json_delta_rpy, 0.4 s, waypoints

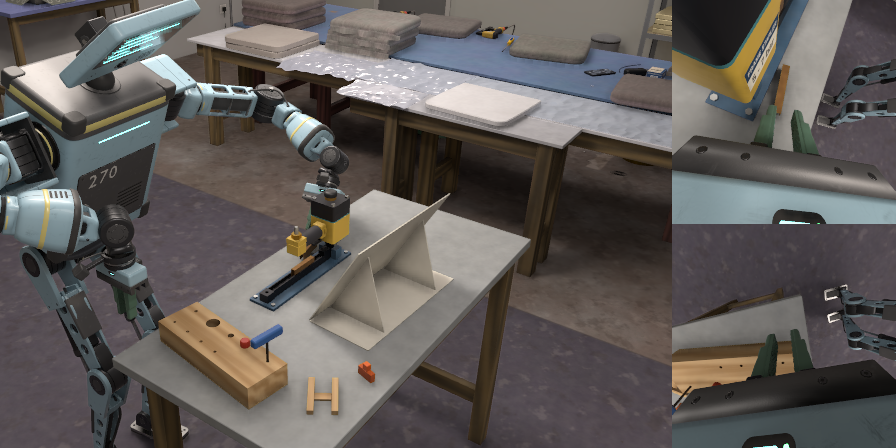R 422 -303 139, -1 0 -100, -100 9 1, 20. L 484 353 54, 7 -64 -76, -99 -11 0, 22. Base. Camera 1429 -1145 1042, -44 76 -48, 86 51 2

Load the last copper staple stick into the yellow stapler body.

{"right": {"position": {"x": -0.2, "y": -0.3, "z": 0.0}}, "left": {"position": {"x": 10.5, "y": -10.0, "z": -18.1}}, "base": {"forward": 0.2, "left": 0.1, "turn_left": 0.0}}
